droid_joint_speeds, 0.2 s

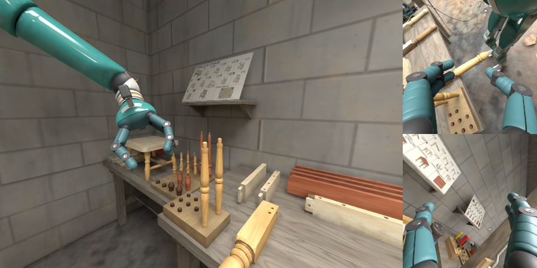R joints 7 32 38 127 23 -18 49, 462 -519 1156, 89 -20 41, -45 -47 76, 126, tips 0 -75 146, 12 74 147, -12 74 147. L joints 53 118 -66 114 159 -66 -49, 298 348 963, -8 -73 -67, -86 40 -33, 55, tips 0 37 146, 12 -36 147, -12 -35 147. Torso joints 453. Base. Head 46 9. Camera 171 67 1054, 69 71 -16, 72 -70 0

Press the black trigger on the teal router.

[0.01, 0.00, 0.00, 0.00, 0.00, 0.00, 0.00, 0.00, 0.000, 0.000, 0.000, 0.000, 0.000, 0.000, 0.000, 0.000, 0.000, 0.00, -0.01, 0.00, -0.01, 0.00, 0.00, 0.00, 0.56, 0.000, 0.000, 0.000, 0.000, 0.000, 0.000, 0.000, 0.000, 0.000, 0.000, -0.066, -0.148, -0.05, 0.00, 0.00]
